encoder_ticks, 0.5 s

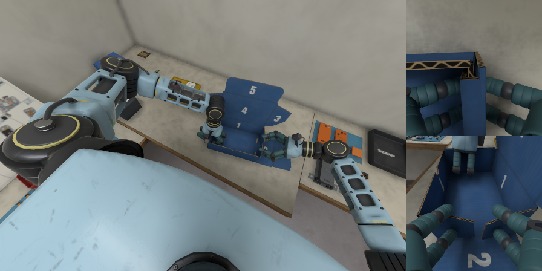R joints 25 41 -41 86 109 -69 3, 436 -91 61, -11 88 -47, 99 12 1, 48, tips 19 -34 131, 19 30 130, -19 34 131, -19 -32 130. L joints 70 41 -102 106 74 -72 -13, 374 132 -3, -12 -2 -99, -15 99 0, 14, tips 19 15 109, 19 -15 109, -19 -15 108, -19 15 109. Torso joints 721. Base. Head 29 63. Camera 107 29 601, 40 22 -89, 48 -88 0
2329,2511,1586,3029,3290,1260,2084,48,19,-34,131,19,30,130,-19,34,131,-19,-32,130,2842,2520,890,3258,2893,1229,1895,14,19,15,109,19,-15,109,-19,-15,108,-19,15,109,721,0,0,2048,2373,2764

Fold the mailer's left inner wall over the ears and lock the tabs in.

2370,2491,1569,3010,3280,1222,2088,53,19,-35,130,19,34,131,-19,34,131,-19,-35,132,2840,2526,893,3258,2900,1227,1908,23,19,20,110,19,-20,109,-19,-22,110,-19,20,109,720,0,0,2048,2373,2763
